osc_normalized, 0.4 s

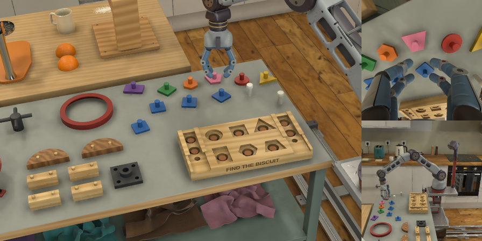R 590 -578 68, 5 17 -98, -95 31 0, 34, tips 18 -25 147, 18 25 147, -18 24 146, -18 -25 147. Base. Camera 1068 931 1126, -17 -76 -62, -97 26 -5

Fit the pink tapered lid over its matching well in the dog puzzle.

[0.025, -0.153, -0.054, 0.006, 0.002, -0.117, 0.46, 0.000, 0.000, 0.000, 0.000, 0.000, 0.000, 0.000, 0.000, 0.000, 0.000, 0.000, 0.000, 0.000, 0.000, 0.000]
